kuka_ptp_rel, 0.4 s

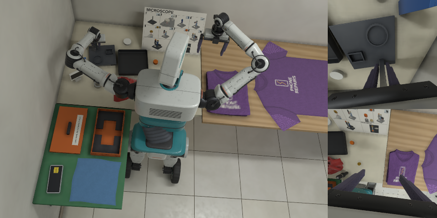R joints 152 43 -122 101 -46 98 -131, 378 -227 362, 0 0 -100, 0 -100 0, 128. L joints 104 67 -123 84 -95 51 34, 562 498 50, 38 9 -92, -24 97 0, 26. Torso joints 337. Base. Camera -817 94 1789, 48 -5 -88, 8 -99 10

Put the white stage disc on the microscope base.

R: PTP_REL {A1 -0.12, A2 -0.09, A3 -0.02, A4 -0.15, A5 -0.03, A6 -0.01, A7 -0.08}
L: PTP_REL {A1 -0.15, A2 -0.38, A3 0.05, A4 -0.41, A5 0.26, A6 0.16, A7 -0.08}
L: GRIP(82.6)
SET_base({forward -0.3, left -0.1, turn_left 0.04})
